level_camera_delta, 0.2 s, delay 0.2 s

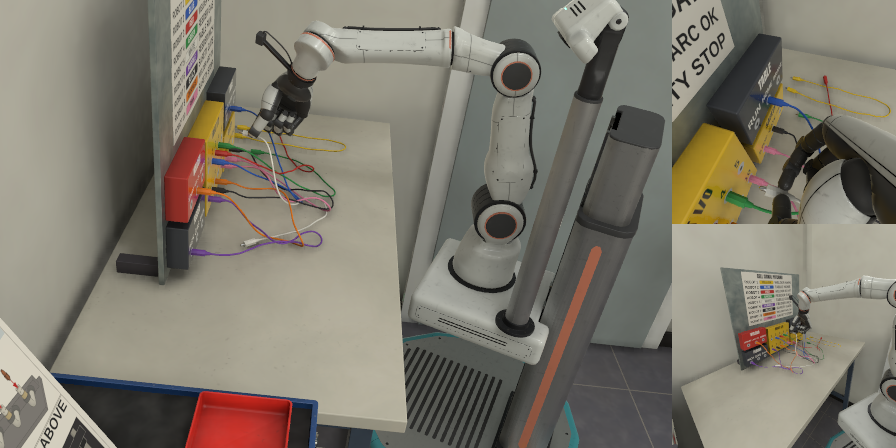R -118 752 1486, -47 82 -33, 3 39 92, 0, tips 25 52 155, 28 79 157, 9 64 89, -15 61 79, -32 60 72. Base. Camera 918, 6 55 84, 99 -11 0

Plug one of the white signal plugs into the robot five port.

R480525519497505499500t501516492i501486492m500500500r500500500l501500500 B500500500
